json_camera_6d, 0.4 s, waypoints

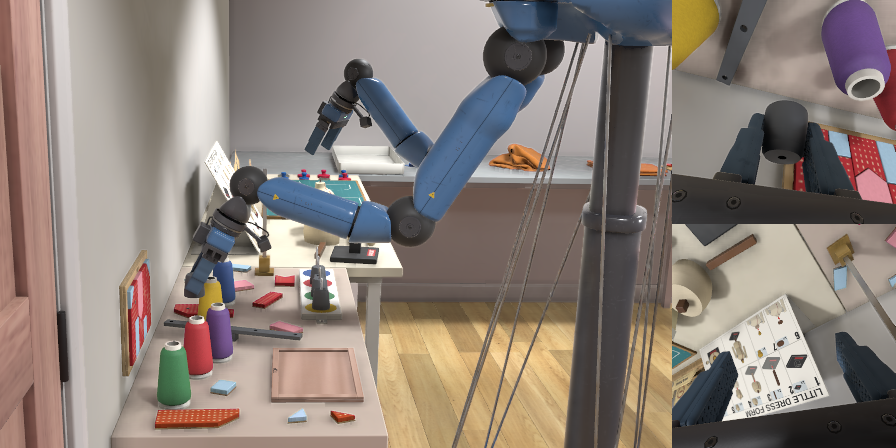R -45 -207 2261, -46 80 38, -39 20 -90, 94. L -280 116 1678, -50 86 14, 14 23 -96, 38. Base. Camera 646, 2 -97 -23
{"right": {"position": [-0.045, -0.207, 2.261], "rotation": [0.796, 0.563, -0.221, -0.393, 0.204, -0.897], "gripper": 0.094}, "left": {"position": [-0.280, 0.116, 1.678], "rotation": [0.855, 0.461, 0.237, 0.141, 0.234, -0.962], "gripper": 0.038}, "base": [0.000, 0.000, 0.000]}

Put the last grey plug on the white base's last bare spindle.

{"right": {"position": [-0.045, -0.207, 2.261], "rotation": [0.796, 0.564, -0.221, -0.393, 0.203, -0.897], "gripper": 0.094}, "left": {"position": [-0.217, 0.072, 1.802], "rotation": [0.866, 0.494, 0.083, -0.039, 0.231, -0.972], "gripper": 0.000}, "base": [0.000, 0.000, 0.000]}
